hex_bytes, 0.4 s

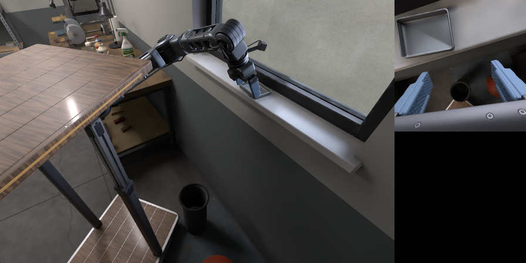R 183 405 674, 40 90 19, 43 0 -90, 94. Camera 1669, -2 68 73, 100 2 0

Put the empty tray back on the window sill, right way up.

7DF8037F0800800800006
